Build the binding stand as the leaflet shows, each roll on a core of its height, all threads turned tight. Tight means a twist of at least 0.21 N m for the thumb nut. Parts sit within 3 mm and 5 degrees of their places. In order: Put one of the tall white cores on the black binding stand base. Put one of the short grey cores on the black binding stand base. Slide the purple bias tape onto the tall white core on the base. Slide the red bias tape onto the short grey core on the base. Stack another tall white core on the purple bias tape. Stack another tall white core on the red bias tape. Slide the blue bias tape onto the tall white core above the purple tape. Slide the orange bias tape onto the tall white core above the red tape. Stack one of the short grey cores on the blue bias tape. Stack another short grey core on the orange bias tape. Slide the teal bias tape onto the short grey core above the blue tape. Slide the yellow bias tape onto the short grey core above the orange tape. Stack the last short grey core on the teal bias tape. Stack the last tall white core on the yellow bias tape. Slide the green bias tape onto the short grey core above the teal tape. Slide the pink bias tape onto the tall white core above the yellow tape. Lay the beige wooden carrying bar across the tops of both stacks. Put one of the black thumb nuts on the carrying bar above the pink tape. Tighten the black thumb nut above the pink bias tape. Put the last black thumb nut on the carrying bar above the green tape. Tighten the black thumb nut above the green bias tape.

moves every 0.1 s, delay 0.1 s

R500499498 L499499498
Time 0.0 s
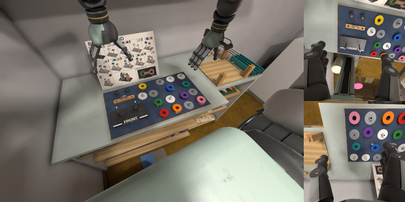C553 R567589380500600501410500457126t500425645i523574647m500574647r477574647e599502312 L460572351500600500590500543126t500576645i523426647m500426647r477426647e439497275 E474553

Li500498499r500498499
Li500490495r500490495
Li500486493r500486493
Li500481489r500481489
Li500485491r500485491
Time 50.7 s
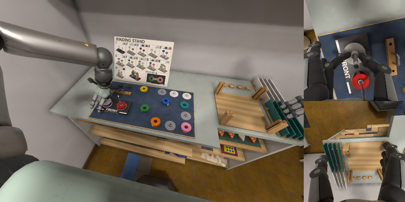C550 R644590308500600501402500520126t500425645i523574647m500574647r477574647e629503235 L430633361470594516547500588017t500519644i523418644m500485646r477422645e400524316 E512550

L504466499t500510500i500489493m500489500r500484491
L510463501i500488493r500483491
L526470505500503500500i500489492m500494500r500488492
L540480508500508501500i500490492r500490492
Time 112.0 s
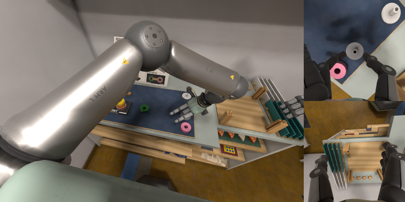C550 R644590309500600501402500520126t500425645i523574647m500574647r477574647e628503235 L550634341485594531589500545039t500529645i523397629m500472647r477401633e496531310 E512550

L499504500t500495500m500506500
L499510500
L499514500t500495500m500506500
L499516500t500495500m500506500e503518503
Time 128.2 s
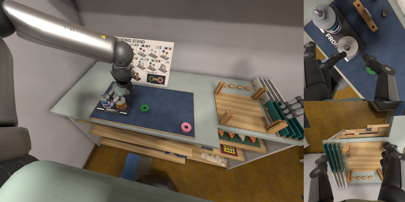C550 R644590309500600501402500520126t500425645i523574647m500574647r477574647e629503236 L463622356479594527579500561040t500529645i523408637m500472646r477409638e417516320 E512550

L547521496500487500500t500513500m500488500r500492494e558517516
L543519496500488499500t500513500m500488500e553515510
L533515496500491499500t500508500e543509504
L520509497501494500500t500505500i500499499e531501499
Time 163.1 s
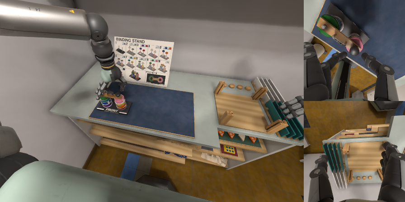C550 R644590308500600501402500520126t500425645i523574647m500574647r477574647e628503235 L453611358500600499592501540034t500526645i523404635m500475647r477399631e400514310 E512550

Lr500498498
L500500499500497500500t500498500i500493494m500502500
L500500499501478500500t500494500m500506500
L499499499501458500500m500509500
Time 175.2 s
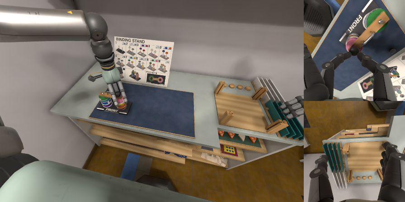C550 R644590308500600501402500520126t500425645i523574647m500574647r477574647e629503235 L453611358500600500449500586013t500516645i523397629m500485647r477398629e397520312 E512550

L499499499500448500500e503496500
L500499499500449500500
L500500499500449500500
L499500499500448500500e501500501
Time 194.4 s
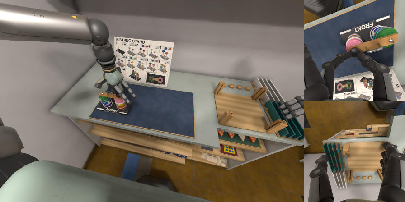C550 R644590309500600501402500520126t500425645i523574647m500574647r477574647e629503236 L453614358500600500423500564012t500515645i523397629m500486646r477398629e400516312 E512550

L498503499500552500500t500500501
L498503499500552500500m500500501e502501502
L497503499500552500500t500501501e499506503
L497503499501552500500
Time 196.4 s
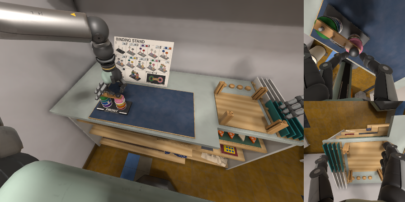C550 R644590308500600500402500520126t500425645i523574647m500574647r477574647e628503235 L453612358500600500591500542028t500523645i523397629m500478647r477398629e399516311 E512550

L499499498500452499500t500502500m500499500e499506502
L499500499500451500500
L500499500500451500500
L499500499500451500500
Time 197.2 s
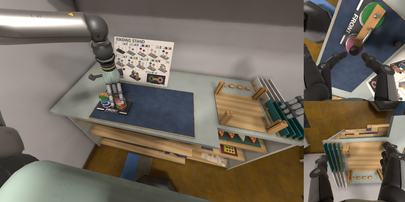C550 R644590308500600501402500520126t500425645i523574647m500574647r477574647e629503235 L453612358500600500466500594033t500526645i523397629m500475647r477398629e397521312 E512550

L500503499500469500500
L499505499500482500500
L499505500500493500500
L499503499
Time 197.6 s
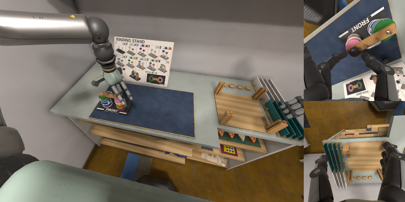C550 R644590308500600501402500520126t500425645i523574647m500574647r477574647e629503235 L453614358500600500431500573033t500526645i523397629m500475647r477398629e397522313 E512550

L500501499
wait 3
Lt500497500m500504500
Lt500496500m500506500
Lt500496500m500506500
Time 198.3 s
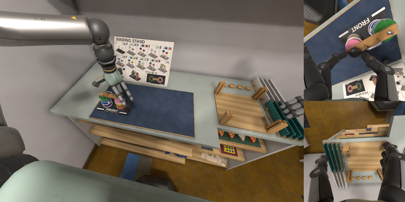C550 R644590308500600501402500520126t500425645i523574647m500574647r477574647e629503235 L453615358500600500431500573032t500526645i523397629m500476647r477398629e398522313 E512550

L499499498t500496500m500506499
Lt500496500m500506499
Lt500496500m500505500
Lt500496500m500499500
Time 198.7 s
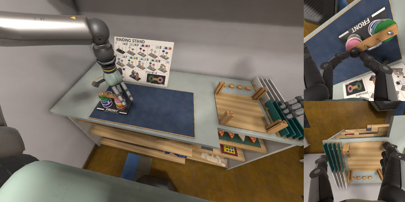C550 R644590308500600501402500520126t500425645i523574647m500574647r477574647e629503235 L453615357500600500431500573021t500521645i523397629m500483646r477398629e397522313 E512550

Lt500496500m500499500
Lt500495499i500501501m500509497r500501501
Lt500496498i500502502m500510497r500502502
Lt500496498i500503503m500510497
L499500499500499500500t500496498m500509497r500502502
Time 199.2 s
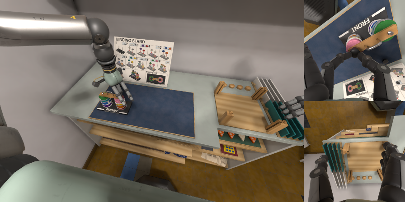C550 R644590308500600501402500520126t500425645i523574647m500574647r477574647e629503235 L453614357500600500431500573012t500516644i523398630m500486646r477399630e397522313 E512550

L499500500t500496499i500503502m500510497r500502502
Lt500496499i500502502m500510496r500502502
Lt500495499i500503502m500512496r500502502
Lt500495498i500504503m500513495r500502502
Lt500494498m500514494
Lt500493497i500504503m500515493r500502501
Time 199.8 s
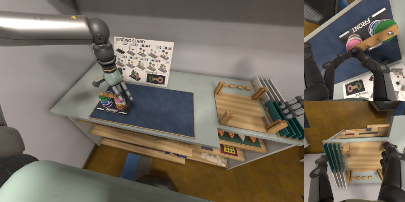C550 R644590309500600501402500520126t500425645i523574647m500574647r477574647e628503236 L453614357500600500431500572010t500515644i523404634m500487646r477402633e397522313 E512550

L498503500t500492497i500504503m500517493r500501501
L498508500m500518492
L498510500500505500500t500491496i500503502m500519491r500499499
L498510500500516500500t500489496m500520491e503500502
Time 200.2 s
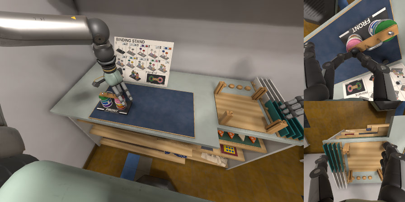C550 R644590309500600501402500520126t500425645i523574647m500574647r477574647e628503236 L453615358500600500432500573010t500515644i523408638m500488645r477405636e397523314 E512550

L498510501500524500500t500488495i500502501m500520491e503498501
L498510501500526500500t500487495i500502501m500521490r500503502e502500501
L498510501500527500500t500487494i500503502m500523489r500504503e503501502
L498510501500527500500e503500502
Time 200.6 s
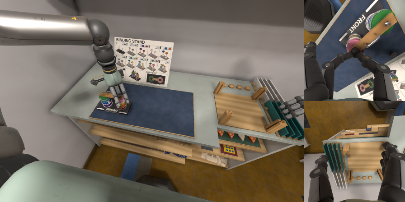C550 R644590309500600501402500520126t500425645i523574647m500574647r477574647e628503237 L453615358500600501460500592010t500515643i523411639m500488645r477407637e398521314 E512550

L498510501500527500500t500485494i500503502m500525488r500504502
L498509501500528501500t500485493m500526487r500502501
L499509501500528501500t500484493m500528487r500503501
L499509501500527500500i500502501m500529486r500505503
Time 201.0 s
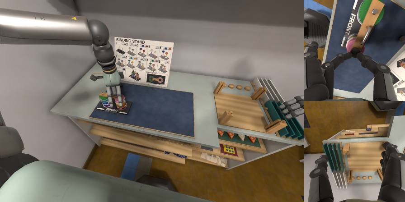C550 R644590309500600501402500520126t500425645i523574647m500574647r477574647e628503237 L453615358500600500499500600010t500515643i523414641m500487645r477411639e399519313 E512550

L499509501500522500500t500483492m500530485r500505503
L499510501500512500500t500482492i500502501m500531484r500505503
Lt500481491i500503501m500532483
Lm500533482r500503501
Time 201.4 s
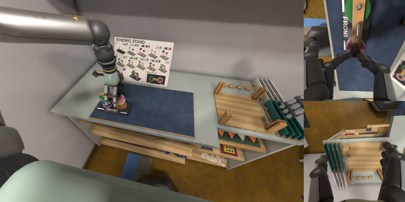C550 R644590309500600501402500520126t500425645i523574647m500574647r477574647e628503237 L453615358500600500523500597010t500515643i523416642m500487645r477416643e399519314 E512550

Lt500480490i500503501m500534481r500503501
L499509501500506499500t500479490i500503501m500535480
L499509501500514499500t500478489m500536479r500502501
L499510501501520500500e503499501
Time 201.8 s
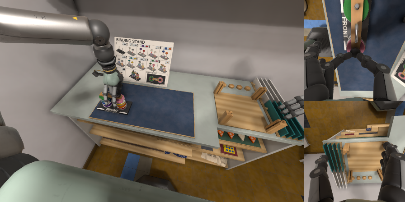C550 R645590309500600501402500520126t500425645i523574647m500574647r477574647e628503237 L453615358500600499528501596010t500515643i523420644m500487645r477420644e399519313 E512550

L499509500501522500500i500502501r500502501e504498501
L499509501500518500500
L499509501500510500500
hold
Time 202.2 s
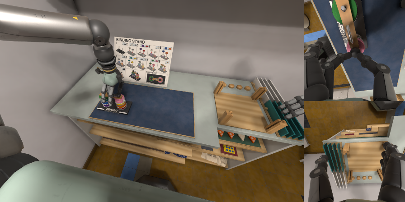C550 R644590309500600501402500520126t500425645i523574647m500574647r477574647e628503237 L453615358500600499551501586010t500514643i523422644m500487645r477421645e400517313 E512550

hold
L499505501t500481490i500498500m500533481r500499500
L499501501t500495497i500491496m500516493r500490495
L499499501t500513501i500482490m500491500r500481489
L499498501501502499500t500520502i500483489m500480502r500481487
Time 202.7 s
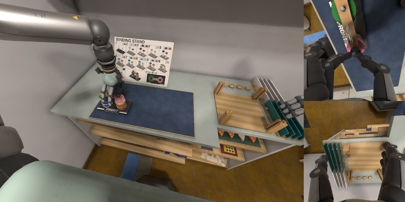C550 R644590309500600501402500520126t500425645i523574647m500574647r477574647e628503236 L453615358499600499552501585010t500515643i523419644m500487645r477419644e400517312 E512550

L499495500t500523502i500488491m500477501r500486489
L499493499t500514501m500485501r500495496
L498489503t500506500m500495500r500493494
L497486510i500495496r500496496
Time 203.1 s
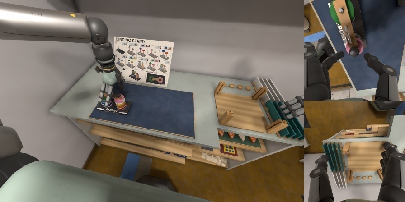C550 R644590308500600501402500520126t500425645i523574647m500574647r477574647e629503235 L453613358500600500553500585050t500534645i523405635m500467646r477402633e399516311 E512550

L494489525r500497497
L491494539500499500500r500499499
L488498547i500496496
L488501549500499500500i500497497e532504518
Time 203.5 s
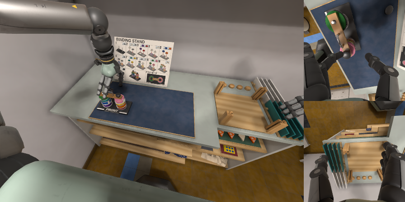C550 R644590309500600501402500520126t500425645i523574647m500574647r477574647e629503236 L450608369500600500553500585051t500535645i523401632m500466646r477398629e404515313 E512550

L489508546501498500500i500497497e533511520
L489517544i500497498e531524523
L490528539501499500500e530534524
L491535535501499500500i500497497e530542523
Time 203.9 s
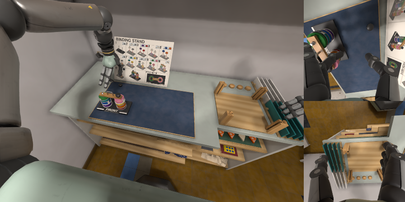C550 R644590308500600501402500520126t500425645i523574647m500574647r477574647e628503235 L445612389500600499551500586051t500535645i523400632m500466646r477397629e417520322 E512550

L492538529501499500500
L493536525501498500500
L495528518e531538511
L496518511
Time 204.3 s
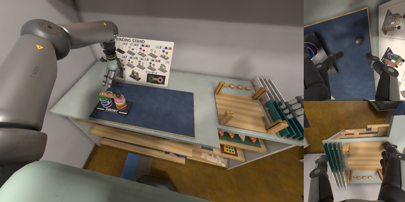C550 R644590308500600501402500520126t500425645i523574647m500574647r477574647e629503235 L442628403500600499549501587051t500535645i523398629m500466646r477397629e430537330 E512550

L497509504
hold
L499499498
hold
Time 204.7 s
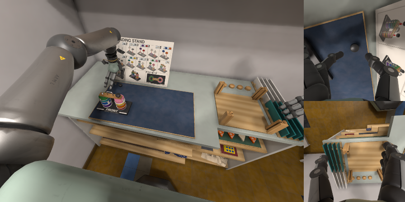C550 R644590308500600501402500520126t500425645i523574647m500574647r477574647e628503235 L441633406500600500549500587051t500535645i523398629m500466646r477397629e436544331 E512550

L499501498t500499500m500501500
L499506498t500495500m500505500
L499511498
L499515498t500495500m500505500
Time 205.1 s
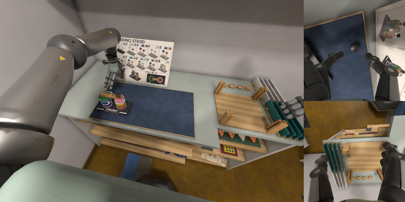C550 R644590308500600501402500520126t500425645i523574647m500574647r477574647e628503235 L441634407500600500549500587049t500534645i523398629m500468646r477397629e436545331 E512550

L499517498t500495500m500505500
L499515498t500495500m500505500
L499511498t500495500m500505500
L499506498t500495500m500505500
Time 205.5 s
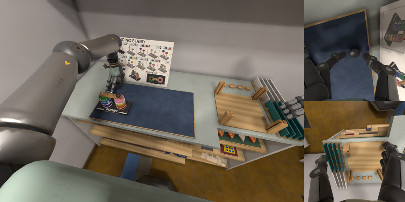C550 R644590308500600501402500520126t500425645i523574647m500574647r477574647e629503235 L441642407500600500549500587036t500528645i523398629m500474646r477397629e437550332 E512550

L500503498t500495500m500505500
L500501498t500495500m500505500
Lt500496500m500505500
L499500498t500496500m500505500
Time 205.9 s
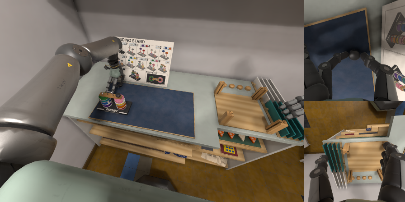C550 R644590308500600501402500520126t500425645i523574647m500574647r477574647e629503235 L441643407500600500549500587026t500523645i523398629m500479646r477397629e437551332 E512550

Lt500498499i500501501m500504498r500501501
Lt500494498i500505504m500510496r500504504
Lt500490497i500506505m500516494r500506505
Lt500490497i500506505r500506505
L499498498t500490497i500506505r500506505
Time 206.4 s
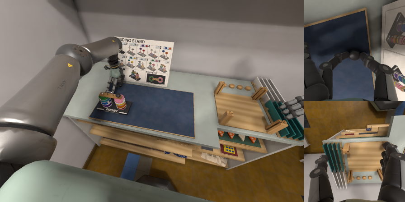C550 R644590308500600501402500520126t500425645i523574647m500574647r477574647e629503235 L441643407500600500549500587022t500522645i523401632m500481646r477401632e437551332 E512550

L499488497i500507505r500506505
L499476497i500507505r500507505
L499462497i500507504
L499454497500499500500i500507504
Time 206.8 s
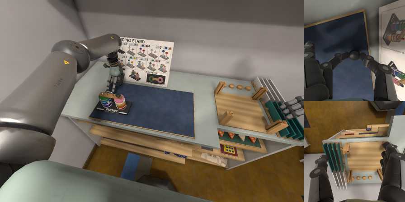C550 R644590308500600501402500520126t500425645i523574647m500574647r477574647e629503235 L441638407500600500549500587022t500521645i523409638m500482646r477408638e436548331 E512550

L499455497500497500500i500507504r500503502
L500463496499492500500i500507504r500504502
L500470492499481500500
L502476487500471500500e489484496
